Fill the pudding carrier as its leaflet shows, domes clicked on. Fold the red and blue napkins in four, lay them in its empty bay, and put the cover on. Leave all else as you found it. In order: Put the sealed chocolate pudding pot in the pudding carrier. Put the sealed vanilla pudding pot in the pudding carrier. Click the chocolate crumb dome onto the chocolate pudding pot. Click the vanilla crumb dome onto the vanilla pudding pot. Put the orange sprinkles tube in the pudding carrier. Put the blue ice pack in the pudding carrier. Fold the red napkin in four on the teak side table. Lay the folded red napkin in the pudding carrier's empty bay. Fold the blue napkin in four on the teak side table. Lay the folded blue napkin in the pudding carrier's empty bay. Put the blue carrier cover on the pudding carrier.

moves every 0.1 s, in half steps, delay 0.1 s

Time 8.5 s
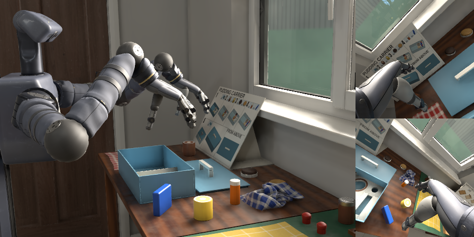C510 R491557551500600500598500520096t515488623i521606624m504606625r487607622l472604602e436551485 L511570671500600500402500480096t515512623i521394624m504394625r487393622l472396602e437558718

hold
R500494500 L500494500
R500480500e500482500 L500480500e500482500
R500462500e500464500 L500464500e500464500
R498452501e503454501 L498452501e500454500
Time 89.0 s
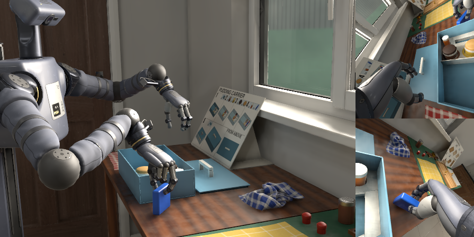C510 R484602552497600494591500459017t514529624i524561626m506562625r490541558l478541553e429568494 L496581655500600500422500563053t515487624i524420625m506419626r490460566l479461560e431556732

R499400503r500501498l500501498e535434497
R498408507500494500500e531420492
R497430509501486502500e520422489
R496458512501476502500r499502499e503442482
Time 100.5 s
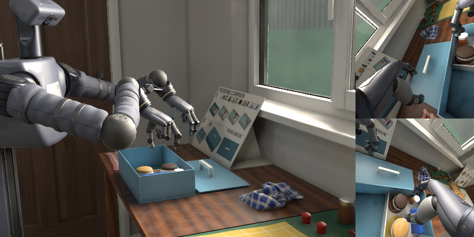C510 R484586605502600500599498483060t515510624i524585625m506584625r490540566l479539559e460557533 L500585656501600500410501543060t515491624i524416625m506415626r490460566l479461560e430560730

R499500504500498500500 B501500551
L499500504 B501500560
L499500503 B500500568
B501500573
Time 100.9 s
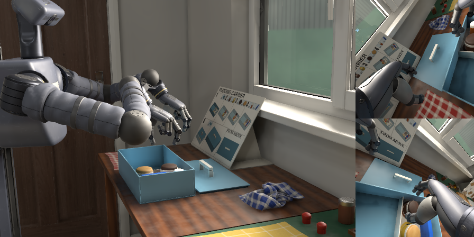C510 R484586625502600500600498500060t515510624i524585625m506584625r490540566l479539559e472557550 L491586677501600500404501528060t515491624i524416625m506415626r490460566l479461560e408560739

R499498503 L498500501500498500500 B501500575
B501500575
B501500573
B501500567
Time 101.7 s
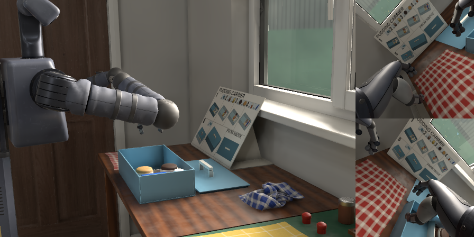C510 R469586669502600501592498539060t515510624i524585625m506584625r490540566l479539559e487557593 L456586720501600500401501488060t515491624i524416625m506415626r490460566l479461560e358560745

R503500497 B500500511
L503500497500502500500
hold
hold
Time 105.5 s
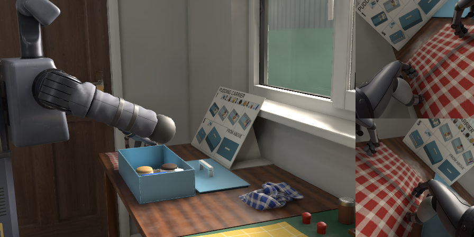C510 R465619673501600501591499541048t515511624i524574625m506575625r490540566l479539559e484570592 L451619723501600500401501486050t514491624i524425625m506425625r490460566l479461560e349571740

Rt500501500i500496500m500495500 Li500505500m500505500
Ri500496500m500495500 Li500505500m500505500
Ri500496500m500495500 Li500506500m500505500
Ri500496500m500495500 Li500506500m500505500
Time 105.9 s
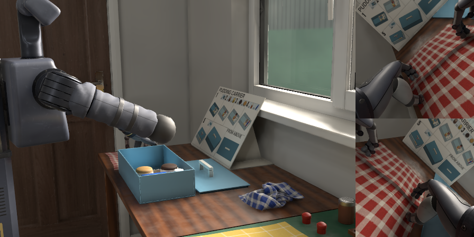C510 R465619673501600501591499541044t515510624i524569625m507569625r490540566l479539559e484570592 L451619723502600500401502486046t514491624i524430626m506431625r490460566l479461560e349571740

Ri500496500m500495500 Li499506500m500505500
Ri500496500m500495500 Li499506500m500505500
Ri500496500m500495500 Li499507500m500505500
Ri500496500m500495500 Li500507499m500505500
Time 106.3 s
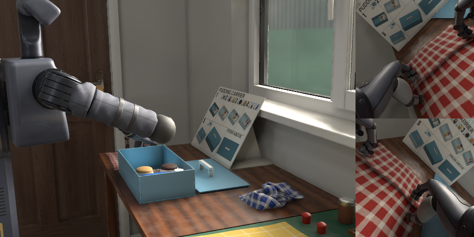C510 R465619673501600501591499541038t515510624i524564625m507563625r490540566l479539559e484570592 L452619723502600500401502486040t515491624i524435626m506437625r490460566l479461560e349571740

Ri500496500m499495500 Li500508499m500505500
Ri500496500m499495500 Li500507499m500505500
Ri500496500m500495500 Li500505500m500505500
Ri500495500m500495500 Li499505500m500505500
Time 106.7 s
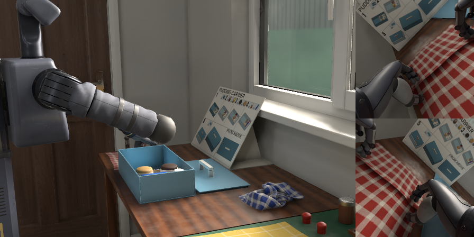C510 R465619673501600501591499541033t515510624i524559625m506558625r490540566l479539559e484570592 L451619723502600500401502486031t515490624i524443625m506444625r490460566l479461560e349571740

Ri500495500m500495500 Li499505500m500505500
Ri500495500m500495500 Li500506500m500505500
Ri500495500m500495500 Li500507499m500505500
Ri500495500m500495500 Lt500494501m500502500
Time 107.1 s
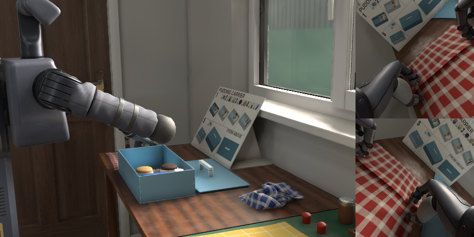C510 R465619673501600501591498541027t515510624i524553625m506552625r490540566l479539559e484570593 L452619723502600500401502486026t515490624i524448626m506450625r490460566l479461560e349571740

Ri500495499m500495500 Lt501482499i498506498m499504498r500500499l500500499
Rt501512500i499498499m500498499 Lt502471496i497510496m499509495r500500497l500500497
Rt501524497i497494497m499494496r500500498l500501498 Lt503464491i495513494m498513492l501500497
Rt502534493i496490495m498490493r500500497l501500497 Lt502472491i496511494m498511494r500500497
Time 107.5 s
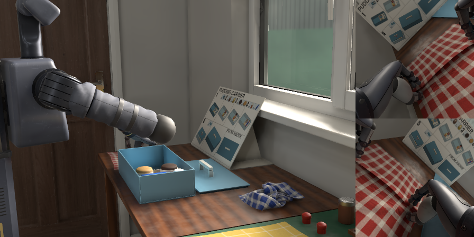C510 R465619673501600501591499541019t515513624i523547624m506547624r490540566l479539559e484570593 L451619723501600500401501486000t516472623i523457623m506457622r490460564l479461558e349571740

Rt503532492i496488495m498488494l501500497 Lt502478493i496508496m499507496r500500497l501499497
Rt502521493i497490496r500500497l501500497 Lt502478493
Rt502522493r500500497 Lt502477492m499507496r500500497l500500498
Rt503524492i496492496l500500498 Li496510495r500500497l500500498
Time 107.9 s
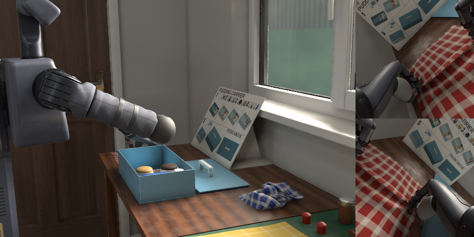C510 R465619673501600501591499541000t515529623i523542623m506541622r490540562l479539556e484570592 L451619723502600500401502486000t516469623i522456623m505459622r491460561l479460554e349571740

R504500499r500501497l500500498 L501500502l500500498
R504486501t503524492l500501498 L501486502t502477492r499499498l500499498
R503470501t503524492r500501497l500501498 L501472502
R500462500l500501498e508478506 L500462500l500499499
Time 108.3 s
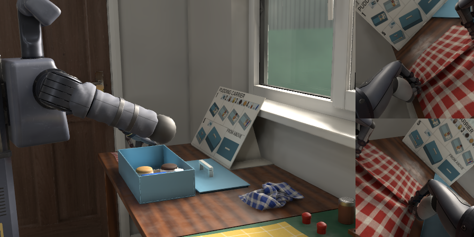C510 R466617673501600501591499541000t515531623i523542623m506542623r490541559l479540553e484569593 L451617723501600500401501486000t516469623i523457623m505459622r490459558l479460552e349570741

R497470499t503524491r500501498 L497468499r500499499l500499499
Rl500501499
R500496500r500501499 L501498502r500499499
Rr500501499 Lr500498499
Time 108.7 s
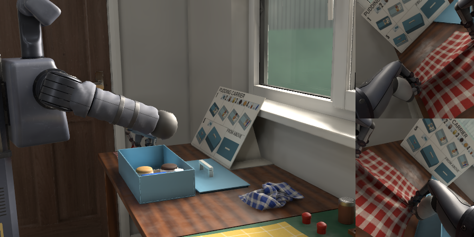C510 R465612673502600501591498541000t515532623i523542623m506542623r490542557l478541551e485566593 L451612723501600500401501486000t516469623i523456623m505459622r490459557l478459551e349569742

hold
hold
R500472500 L499470498
R500442500 L499440498
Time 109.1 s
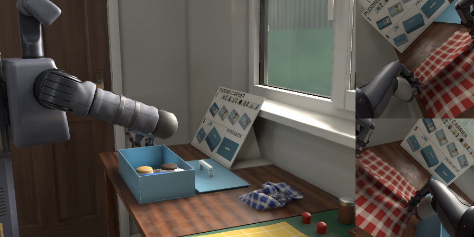C510 R466610673502600501591498540000t515532623i523542623m506542623r490542556l478541551e485565594 L451610723501600500401501486000t516469623i523456623m505459622r490457556l478459551e349568742

R496424501 L499422496
R494422500e509458516 L494422496
R489428497e513440519 L488428496
R486438496e514428516 L486440496
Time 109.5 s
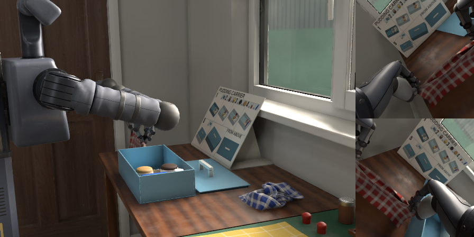C510 R464594673502600501591498541000t515532623i523542623m506542623r490542556l478541551e487556597 L450594722502600500401502486000t516469623i523456623m505459622r490457556l478459551e350562744

R500458500498500507500e514434504 L500458500498500507500
R521478506496500512500e515444489 L523476505496500512500
R546500512494500519500e512466479 L546500512496500518500
R563514517494500521500e510488473 L563516517494500521500
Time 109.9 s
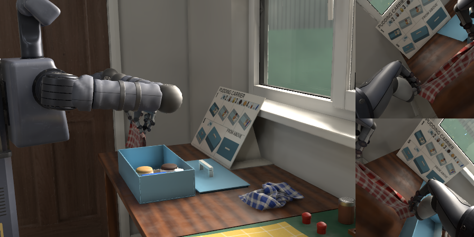C510 R468588674494600498591507541000t515532623i523542623m506542623r490542556l478541551e490544595 L453588724494600498401493486000t516469623i523456623m505459622r490457556l478459551e359561744

R568524520496500518500e506504479 L567524518496500518500
R567528518495500516500e503512484 L565528518497500516500
R565530518497500511500e499520492 L565532518497500511500
R563536519500500506500e497528497 L565536518
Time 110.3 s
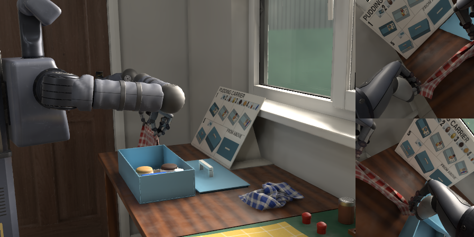C510 R482594678481598494590519540000t515532623i523542623m506542623r490542556l478541551e491547592 L467594727481598494403480487000t516469623i523456623m505459622r490457556l478459551e377563741

R560544516 L561542518501500502500i495509495
R556550515500500500500 L554550516
R549554515 L549556513
R542556513 L544556513t502477491i495508496
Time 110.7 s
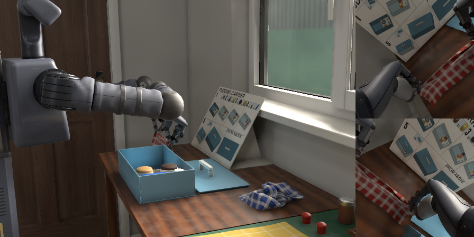C510 R494604681480598494589521540000t515532623i523542623m506542623r490542556l478541551e490552593 L480604731480598494403479487000t516469623i524457623m505459622r490457556l478459551e387565736

R535550509 L535550511
R527542506 L528544508
R521540506 L521540506
R519536506 L518536504
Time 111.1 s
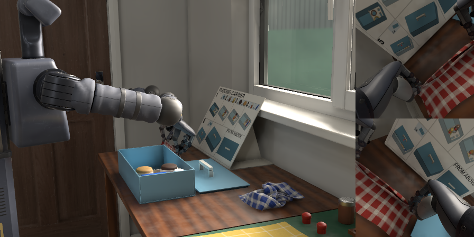C510 R501614683480598494589521540000t515532623i523542623m506542623r490542556l478541551e488557594 L486615733480598494403479487000t516469623i524457623m505459622r490457556l478459551e393568731

R509522503 L511522503
R503506501
hold
R499500498
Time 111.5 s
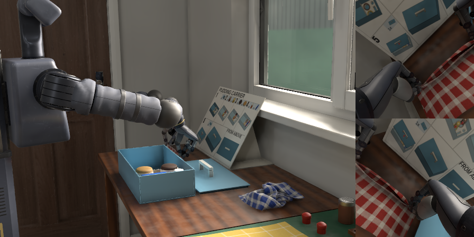C510 R502617684480598494589520540000t515532623i523542623m506542623r490542556l478541551e488558595 L488617733480598494403480487000t516469623i524457623m505459622r490457556l478459551e394569730

hold
Lt501477492
R500500500 Lt501484495i498501499m500499499r500501502l500501501
Lt499497499i501488502m501484502r500501504l501502505
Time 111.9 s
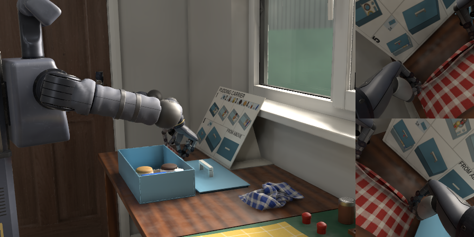C510 R502617683480598494589520540000t515532623i523542623m506542623r490542556l478541551e488558595 L488617733480598494403480487000t516468623i524456624m505458622r490457556l478459551e394569730

Lt499506501i500477502m501474503r500503507
Lt498510502i500478501m501476502r500502507l500501504
Li500484500m500486501
Li499494500l500500502
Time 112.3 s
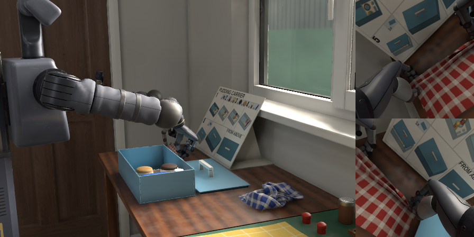C510 R502617683480598494589520540000t515532623i523542623m506542623r490542556l478541551e488558595 L488617733480598494403480487028t515475624i524432625m507431625r490460564l478461556e394569730

Lr500500502
L500494500l501500502
L500470500
Rt503523492i496493496 L499444498500502500500t500504500i500496500m500496500l500500502e502472512
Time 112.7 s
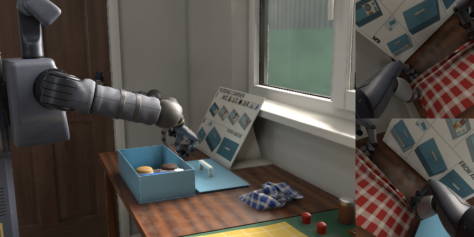C510 R502617683480598494589520540000t515532623i523542623m506542623r490542556l478541551e488558595 L488615733480598494403480487031t515476624i523431625m506430625r490460566l479461559e394568731

Rt502516495i498499499m500500498r500500502l500499501 L497440491499508498500t500512500i500487500m500488500l500500501
R500496500t501503499i501514502m501515501r500498506l500499503 L492456484499518498500t500514500i500486500m500486500
R500472500t500493501i502523502m501520501l501498507 L489476478499528496500
R499444503500498500500t500501502i501512501m500513502r500499507e510468499 L488492477498532494500
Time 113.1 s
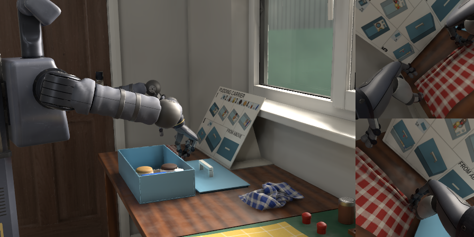C510 R502615683480598494589520540006t516534622i524555625m507555624r490541561l478540555e488557595 L486605730482598497402482499057t515489624i523417625m506417625r490460566l479461559e393564733

R498440507500492500500t499493502i500513501m499513502 L487502475496534495500
R494456515502482499500t500488501i499514500m499516501r500500502l500500502 L487504473496536495500
R493476517504474499500t500478500i499522500m500522500r500500502l500500502 L487502473498536494500
R493490517505466496500i500517500m500517500 L487504473498536494500
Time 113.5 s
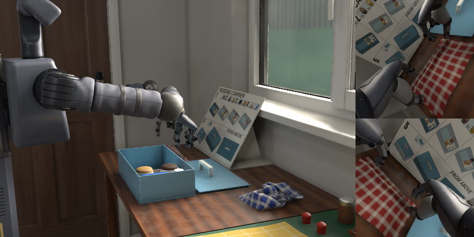C510 R501605686482598494584519551040t515520625i524575626m506575625r490540565l479539559e489552595 L484606725485599499404486525060t515491624i523416625m506416625r490460566l479461559e390566734

R494498519505464496500 L487504473498536494500
R492504520506464498500 L486506471498536494500
R492504522506464498500 L487504473497536492500
R492504522507464496500 L487504473498536494500
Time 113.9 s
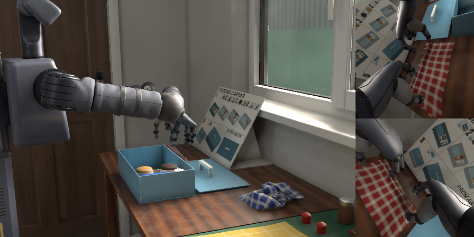C510 R500606690486599493567515572060t515510624i524584625m506584625r490540566l479539560e489553595 L481607719490600502414491550060t515491624i523416625m506416625r490460566l479461559e388569734

R492504522507464496500 L487504473498536494500
R492506520505464496500e498500507 L486504471496536495500
R492504520506464498500e498498507 L487504473496536495500
R491504522506464498500 L487504473498536494500
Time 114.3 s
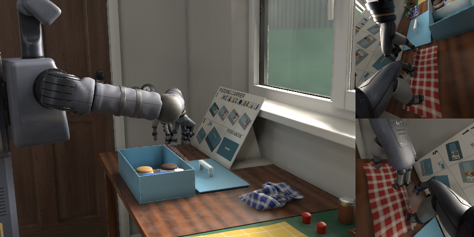C510 R498606695491599494546510588060t515509624i524584625m506584625r490540566l479539560e489553596 L478607713495600502431495572060t515491624i523416625m506416625r490460566l479461559e388570733

R492504522505466496500 L487506473498536494500
R492504520505466496500 L487506473498536494500
R492504520508464497500 L487504473498536494500
R492504522508464497500 L487504473498536494500
